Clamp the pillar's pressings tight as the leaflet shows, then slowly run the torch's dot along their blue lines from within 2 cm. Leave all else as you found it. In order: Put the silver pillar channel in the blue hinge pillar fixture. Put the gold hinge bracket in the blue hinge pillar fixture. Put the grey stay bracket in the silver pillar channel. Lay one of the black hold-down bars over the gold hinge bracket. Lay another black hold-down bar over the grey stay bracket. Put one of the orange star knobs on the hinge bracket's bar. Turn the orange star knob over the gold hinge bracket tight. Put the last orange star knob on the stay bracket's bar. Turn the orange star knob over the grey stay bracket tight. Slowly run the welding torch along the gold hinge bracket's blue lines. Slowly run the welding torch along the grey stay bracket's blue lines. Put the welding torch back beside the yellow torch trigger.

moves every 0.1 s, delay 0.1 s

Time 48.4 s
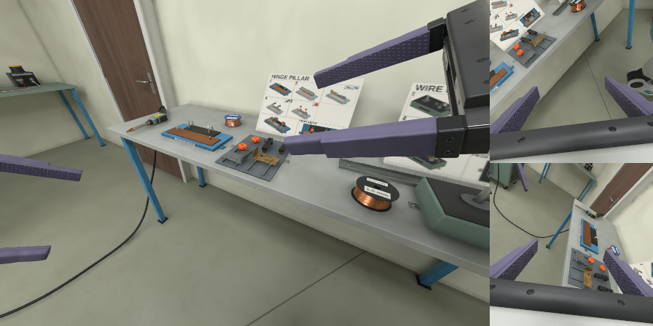C534 R516519310430541559544459580128e609549283 L421556297573557538530524408128e363573221 E497534

hold
R500498500 L500498500
R500493500e500493500 L500493500e500493500
R500486500e500486499 L500486500e500486500
R500480500e500480500 L500480500e500480500
R500476500e499476502 L500475500e499476501
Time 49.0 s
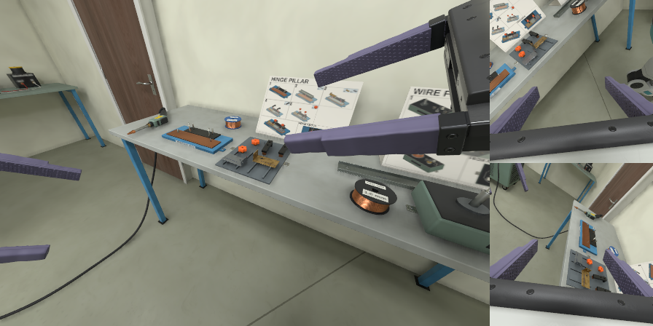C534 R516519310430541559544459580128e609549284 L421556297573557538530524408128e363573221 E497534

R500474500e498475502 L500474500e498475501
R500479500e500479500 L500480500e499479500
R500482500e500482500 L500482500e500482500
R500483500e500483500 L500483500e501483500
R500481500e500481500 L500481500e500481500
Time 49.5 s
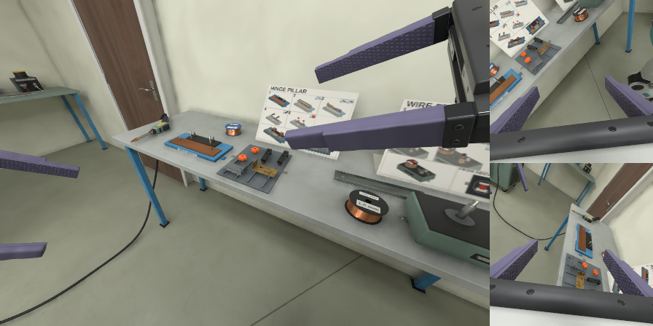C534 R516517310430541559544459580128e608549284 L421554297573557538530524408128e362572222 E497534

R500482500e501482499 L500482500e500482500
R500483500e501483499 L500483500e501483500
R500481500e500481500 L500481500e500481500
R500481500e500481500 L500481500e500481500
R500483500e500483500 L500483500e501483500
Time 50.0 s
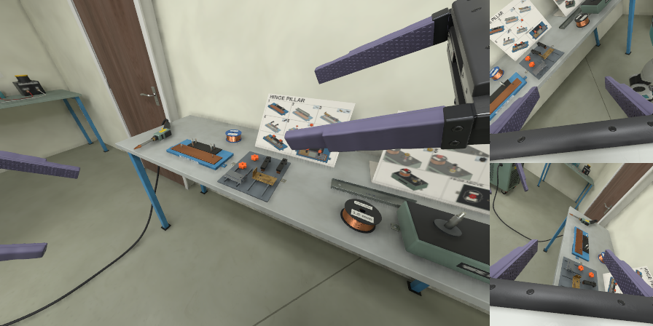C534 R516517310430541559544459580128e608549284 L421554297573557538530524408128e363573222 E497534

R500487500e502486498 L500487500e502486499
R500493500e502492498 L500493500e502492499
hold
hold
hold
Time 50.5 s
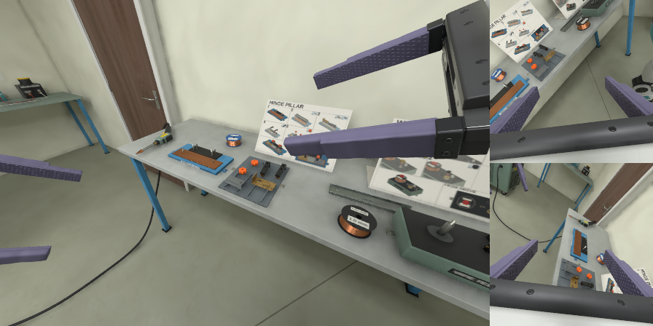C534 R516520310430541559544459580128e609549283 L421556297573557538530524408128e363573221 E497534

hold
hold
B502500506
B507500520
B513500534
L499500501 B514501537
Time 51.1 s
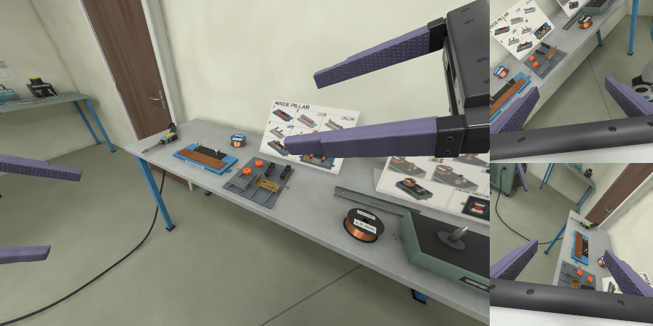C534 R516519310430541559544459580128e610549281 L421556297573557538530524408128e363573223 E497534

R499500501 B511501527
B506500511
R502499498 B509500501
B521500499
B535500499
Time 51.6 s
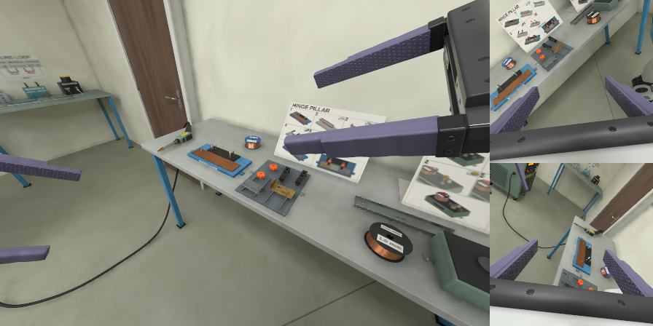C534 R516519310430541559544459580128e609549283 L421556297573557539530524408128e363573221 E497534

B546500500
B554500500
B559500500
B560500500
B558500500
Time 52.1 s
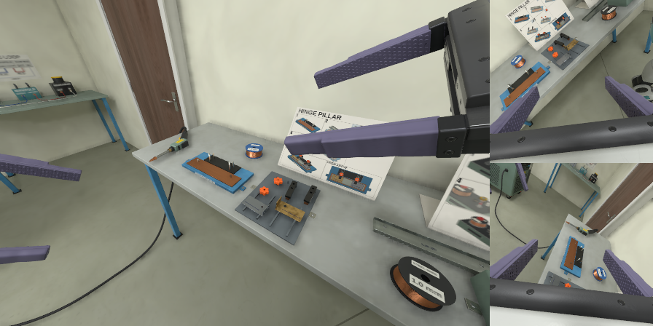C534 R516519310431541559544459580128e609549280 L421556297573557538530524408128e363573218 E497534

B552500500
B543500500
B531500500
B518500500
B507500502
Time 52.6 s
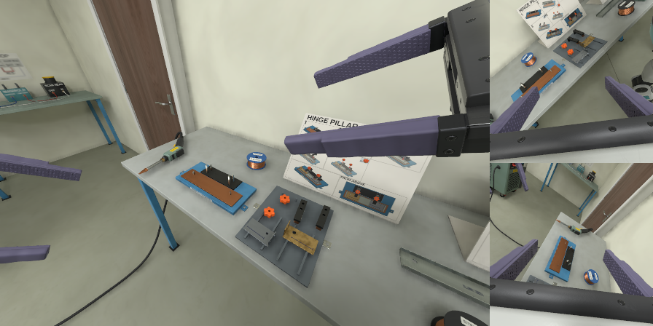C535 R516519310430541559544459580128e609549282 L421556297573557538530523408128e363573220 E497534

R500499498 B505500513
B510500529
B514500537
B513500530
B507500514
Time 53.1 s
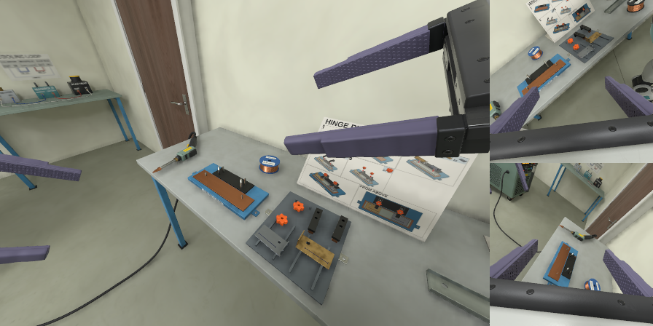C535 R516519310430541559544459580128e610549281 L421556297573557538530524408128e363573222 E497534

hold
hold
hold
hold
E498501
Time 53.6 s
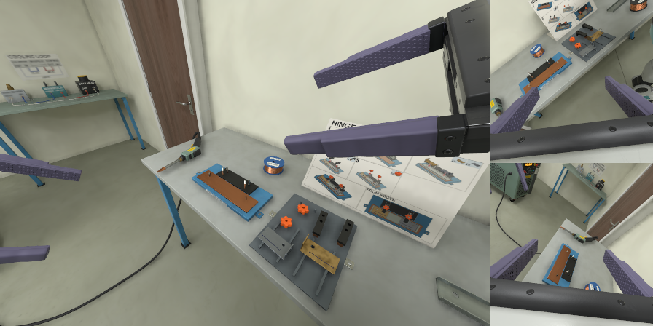C534 R516519310430541559544459580128e609549283 L421556297573557538530524408128e363573221 E497534

E481509
E452524
E422538
E407546
E413542
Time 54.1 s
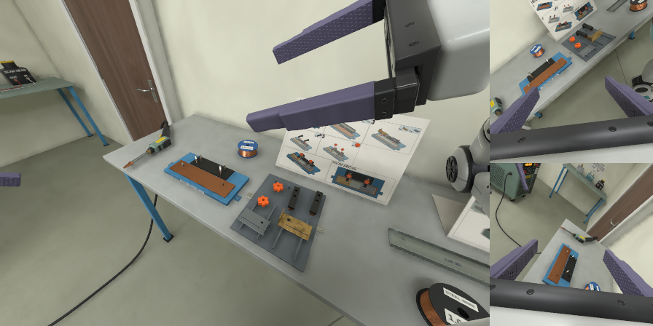C541 R497517313419541542525459588128e594547308 L408554280562557554550524417128e368571193 E484541

E440529
hold
hold
hold
hold
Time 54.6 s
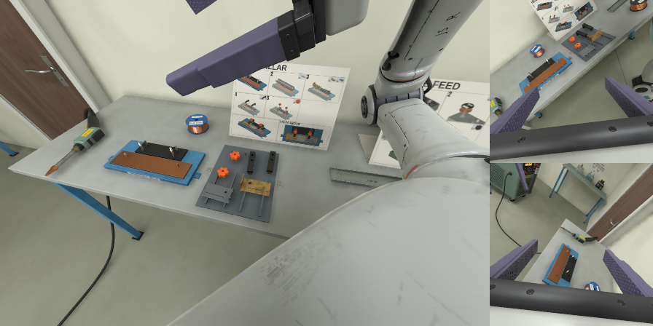C548 R476515312411541519501459591128e570545333 L398551256546557568570524433128e382568163 E469548

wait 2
R508506509499500499460
R518514518498501498460
R529521522497502498460
R536526520496502497460e537528477
R541529512495502496480e534530474
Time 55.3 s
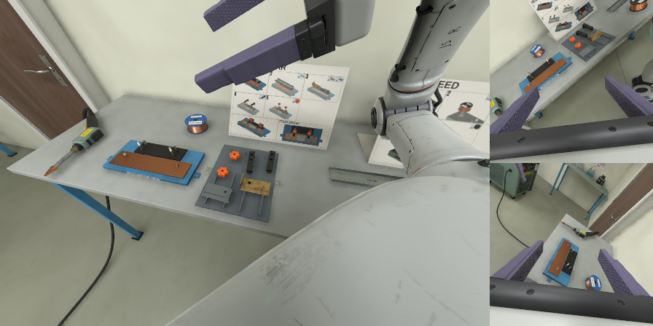C548 R483520319412543519501462592096e580552328 L398551256546557568570524433128e382568162 E469548

R543530506495502495500e526531474
R544530502496502495500e511535478
R544531501495503495500e507536477
R544532501495503495500e514530471
R545531500495502495500e519525466
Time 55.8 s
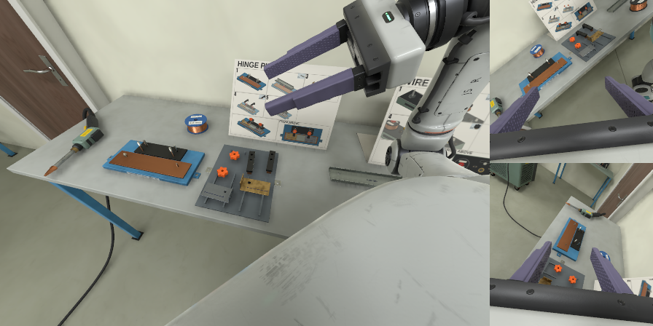C548 R507536323416551519503470595076e591572314 L398551256546557568570524433128e382568162 E469548

R545530500495502494500e519521464
R545530501495503494500e518517462
R545530502495503495500e517515461
R545530502495503495500e517511460
R546530503495503495500e518506459
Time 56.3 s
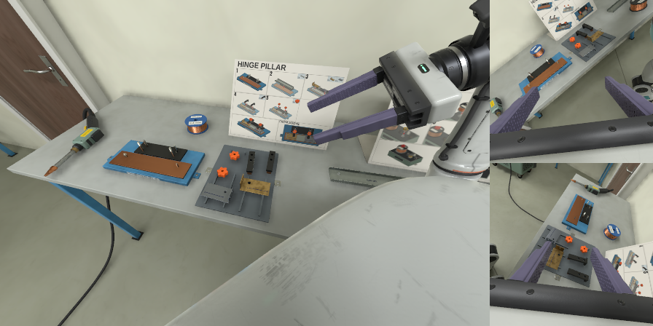C548 R529552323421558518505477597076e600585293 L398551256546557568570524433128e382569163 E469548

R546530504495503495500e518501458
R546529504495503495500e518495459
R546529505495503494500e518490460
R546529505495503494500e518486463
R546528506496503495500e517481465
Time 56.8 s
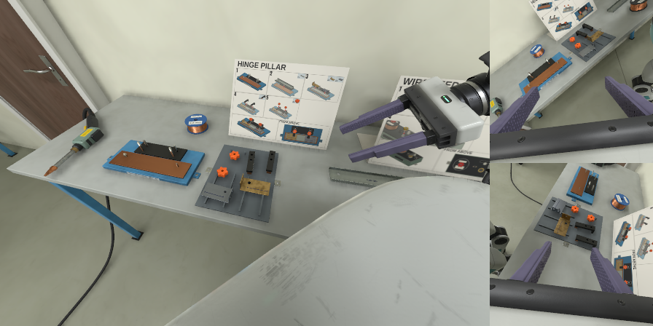C548 R557569325427567516509486599076e610585270 L398551256546557568570524433128e382569163 E469548

R547528507496504495500e517477468
R547528507496504495500e516472473
R546527507496504495500e512477482
R546527507496504495500e507485493
R545529507496503495500e504491500
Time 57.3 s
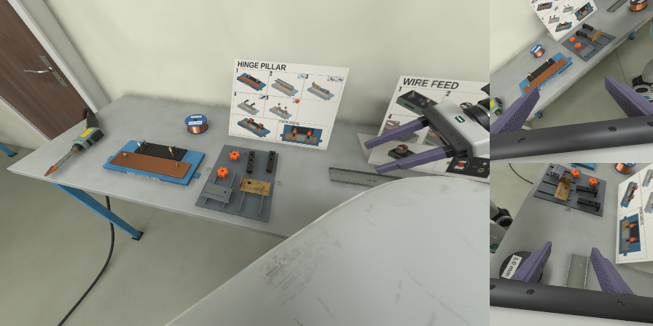C548 R583584328434574514514493599076e619572255 L398551256546557568570524433128e382569163 E469548

R544531507496503495500
R540533506496504495500
R535533505497503495500
R526528504498502496500
R516520503498502498500
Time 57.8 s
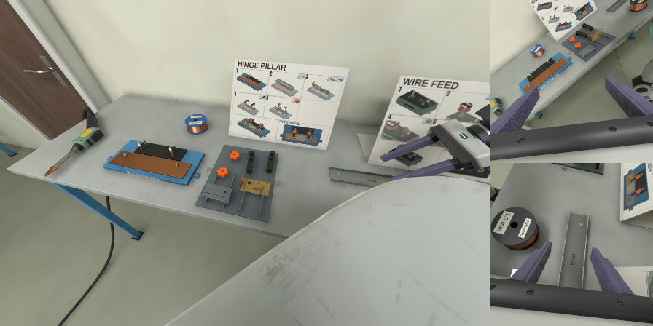C548 R605600331440579512519499598076e620569256 L398551256546557568570524433128e382569162 E469548

R508510502
hold
hold
hold
R495506504500500499500
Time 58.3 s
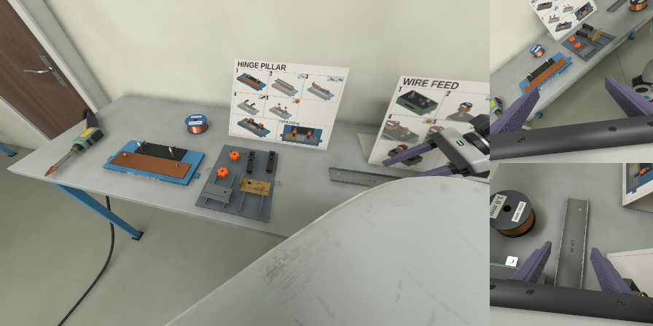C548 R611607332442581512520501598076e620568258 L398551256546557568570524433128e382569162 E469548

R491511507
R490512506
R491512504501499500500
R492511502
R492511501
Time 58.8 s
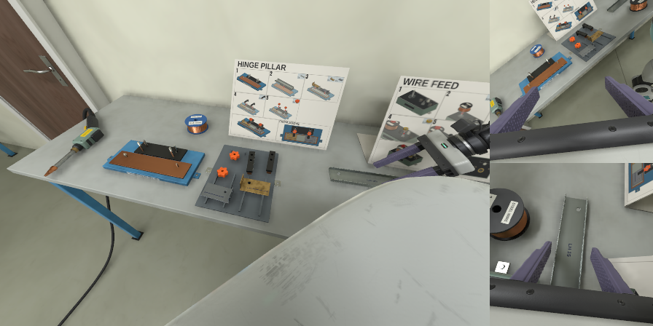C548 R607612335443581511520500598076e620570258 L398551256546557568570524433128e382569162 E469548

R492511501
R493510501
R496505501
hold
hold
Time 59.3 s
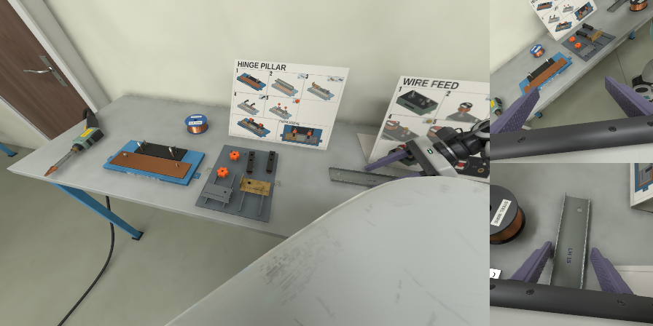C548 R603617335443581512519500598076e618573257 L398551256546557568570524433128e382569162 E469548

R500500500500500500460
R500500500500500500460
R500500500500500500460
hold
R500500501500501500460
R500500501500500500490
R500500500500500500490
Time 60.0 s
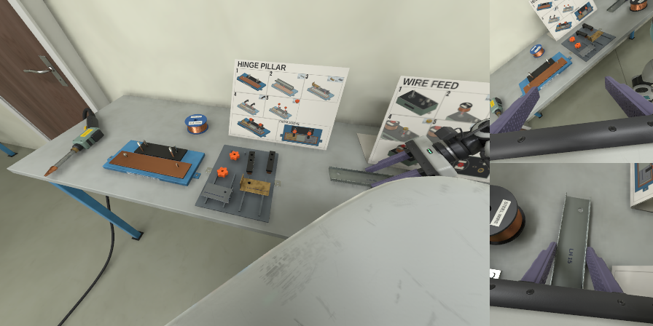C548 R603617336443581512520500598058e619573257 L398551256546557568570524433128e382569162 E469548

R500500500500500500490
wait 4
R500492500
R500483500
R500476500
R500475500
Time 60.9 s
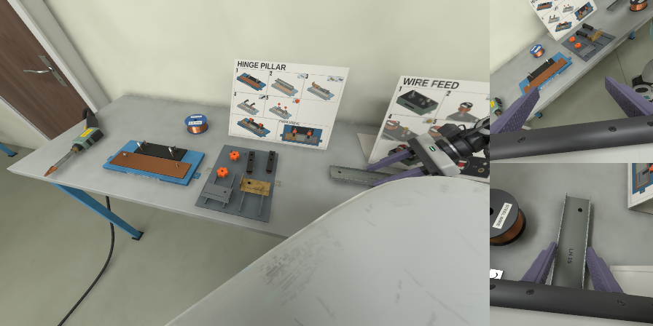C548 R603614335443581511520500598058e619572257 L398551256546557568570524433128e382569162 E469548

R500479500
R500485500
R500491499
hold
R500499500
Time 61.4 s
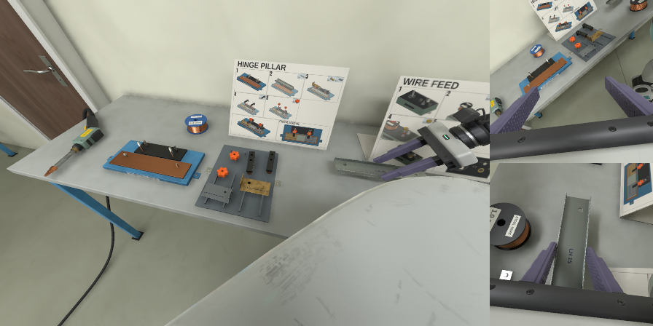C548 R603605335443581511520500598058e620569258 L398551256546557568570524433128e382569162 E469548

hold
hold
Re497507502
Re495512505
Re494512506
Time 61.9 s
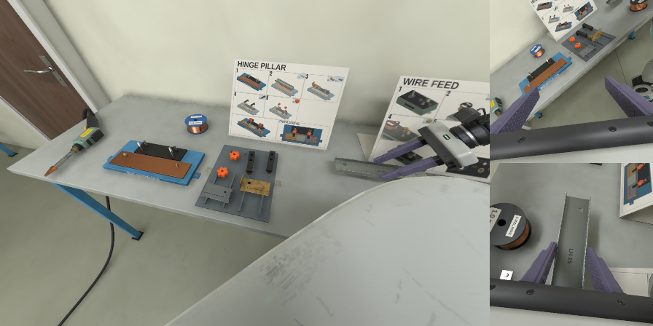C548 R603605335443581512520500598058e620570259 L398551256546557568570524433128e382569162 E469548

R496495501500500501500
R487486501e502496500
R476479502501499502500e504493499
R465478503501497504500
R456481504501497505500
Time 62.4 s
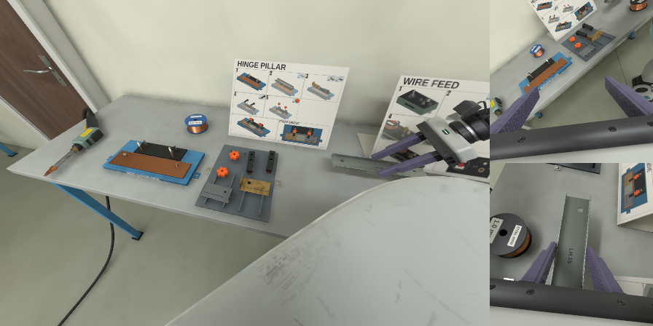C548 R598600336441580512519500598058e619572260 L398551256546557568570524433128e382568162 E469548

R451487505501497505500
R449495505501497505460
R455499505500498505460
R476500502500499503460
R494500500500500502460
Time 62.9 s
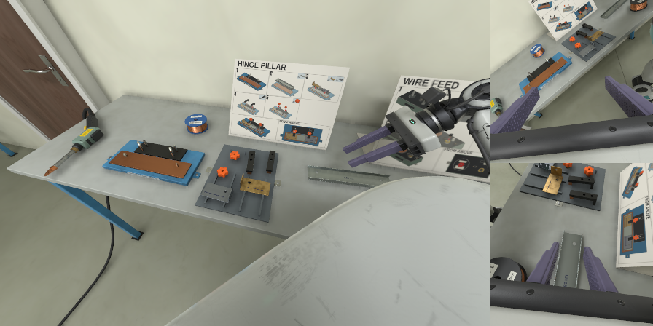C548 R572594339435575509514500599048e618574264 L398551256546557568570524433128e382568162 E469548

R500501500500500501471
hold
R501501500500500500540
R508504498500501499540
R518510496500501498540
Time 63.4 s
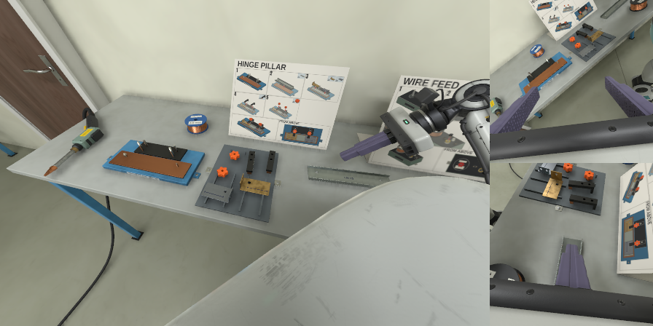C548 R570594339434574509514500599000e617574264 L398551256546557568570524433128e382568162 E469548

R526516495499502496540
R531519495499502495540
R532519495499502496540
R529518494499502496500
R522514496500502496500
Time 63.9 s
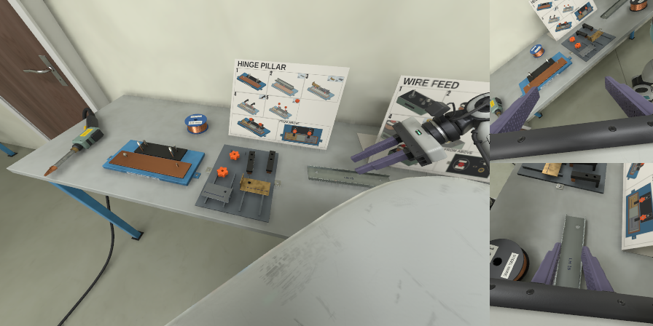C548 R585602336439578510517500599040e617575259 L398551256546557568570524433128e382568162 E469548

R515509498500501497500
R508505499
hold
hold
hold
hold
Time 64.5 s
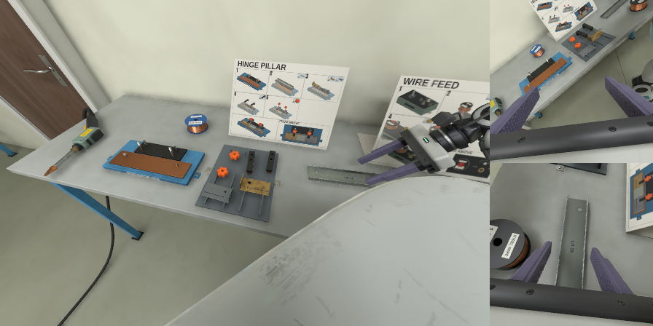C548 R592607335442581511519500598076e617575257 L398551256546557568570524433128e382568162 E469548

hold
R496505504500499500500
R492511507500498500500
R491512506
R492511503500499500500
R492511502
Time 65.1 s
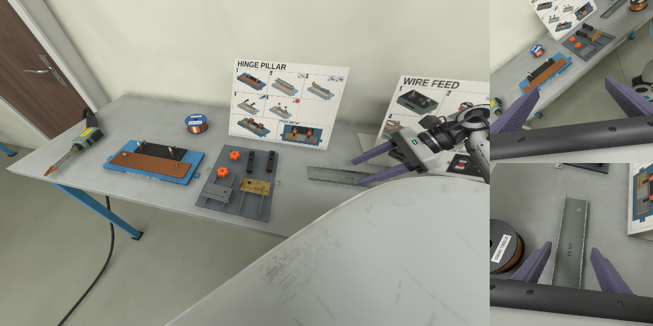C548 R589610337442581510517500599076e617575259 L398551256546557568570524433128e382568162 E469548

R492511501
R492511501
R493509501
R496505501
hold
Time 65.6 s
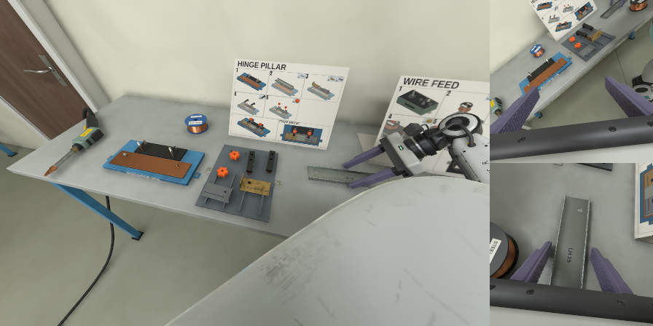C548 R584617338442581509516500599076e616577258 L398551256546557568570524433128e382568162 E469548

hold
R500500500500500500460
R500500500500500500460
R500500500500500500460
hold
R500500500500500500460
R500500500500500500490
R500500500500500500490
R500500500500500500490
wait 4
R500492500
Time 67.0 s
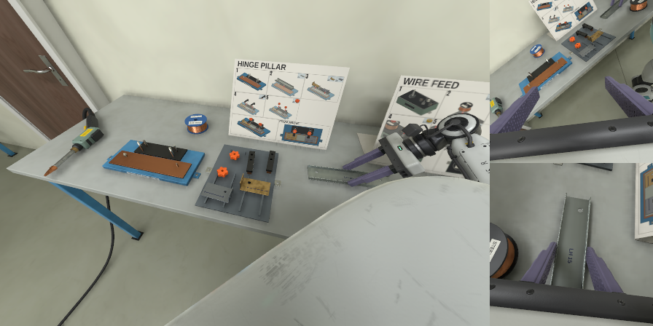C548 R584617338442581509516500599058e616578258 L398551256546557568570524433128e382568162 E469548

R500483500
R500476501
R500475500
R500479500
R500485500
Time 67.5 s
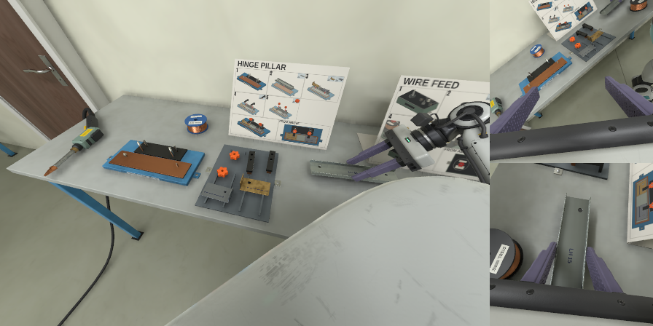C548 R584609338442581509516500599058e617575260 L398551256546557568570524433128e382568162 E469548

R500492500
hold
hold
hold
R500498500e497506501
Re494511504
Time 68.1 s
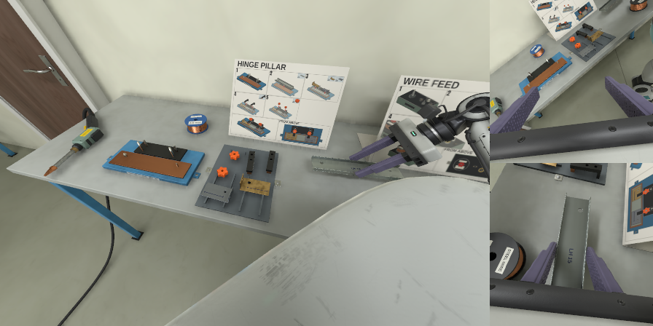C548 R584604338442581509516500599058e618574261 L398551256546557568570524433128e382568162 E469548

Re492513505
R496496500e493511506
R488486501500500501500
R477478502501499502500
R464477503501499503500
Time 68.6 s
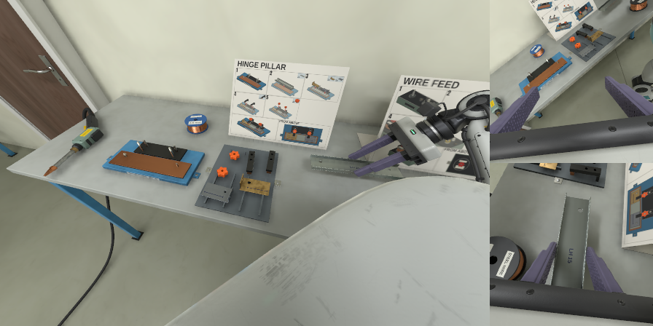C548 R582602338441580509516500599058e614579264 L398551256546557568570524433128e382568162 E469548

R454481505501499504500
R450488506501498505500
R448493505501498506500
R448496505501498505500
R448496505501498505500
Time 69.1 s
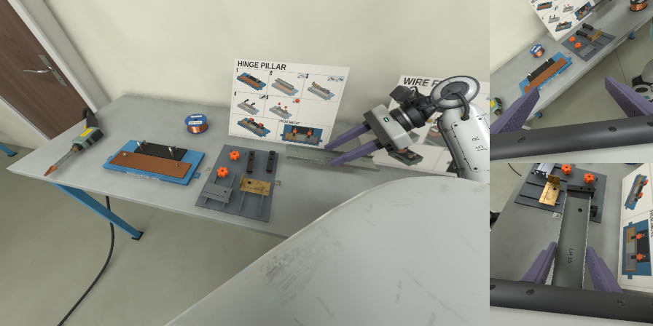C548 R557594341436576509514500599058e614579270 L398551256546557568570524433128e382568162 E469548

R447496506501498505500
R447497506501499505500
R448497505501499504500
R448497504501500503500
R448497505501500502500
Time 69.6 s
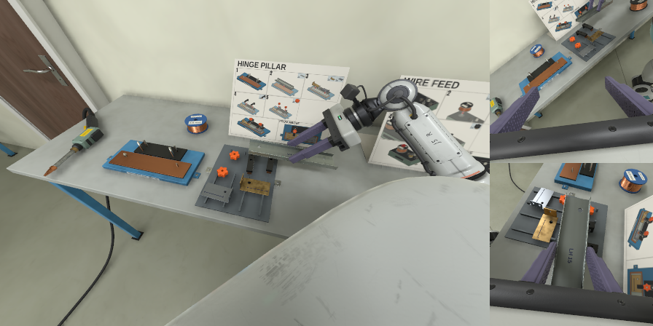C548 R528593344430571508511500599058e612577282 L398551256546557568570524433128e382568162 E469548

R451498505501500502500
R457498504
R461498503
R465498503500501501500e486489527
R467498504500501500500e475515524
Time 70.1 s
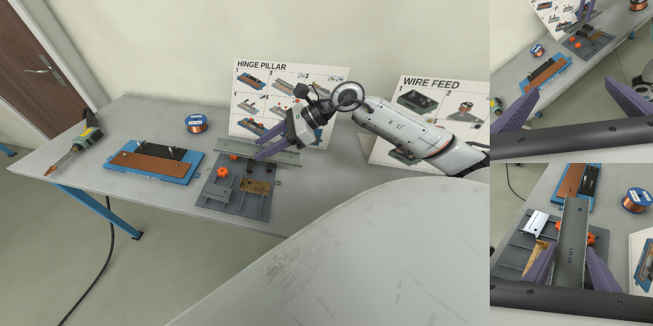C548 R502593345429570508511500599058e610563299 L398551256546557568570524433128e382568162 E469548

R465498504500501500500e467526523
R460498504500501500500e465521524
R454499503500502500500
R450499503500502499500
R448499503500502498500
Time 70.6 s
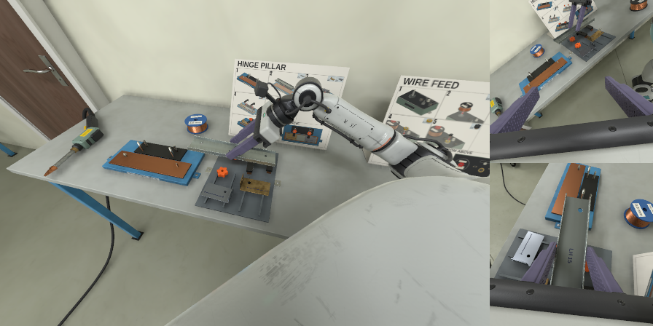C548 R480593347431572509513500599058e591573313 L398551256546557568570524433128e382568162 E469548

R449499503500502498500
R449499503500502498500
R449499503500502498500
R449499503500502499500
R449499503500502499500
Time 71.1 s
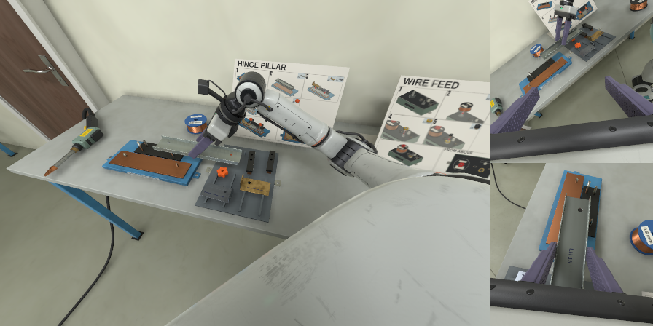C548 R455594349436576511517500599058e559577324 L398551256546557568570524433128e382568162 E469548

R449499503500502498500
R449500503500502498500
R449502503500502498500
R452507503500502499500
R456514503500502499500
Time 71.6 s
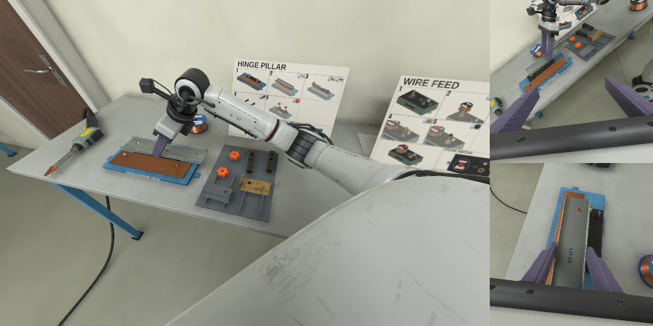C548 R423595350441580512520500598058e530572326 L398551256546557568570524433128e382568162 E469548

R465518502500502499500
R476517501
R487511502
R496505501
hold
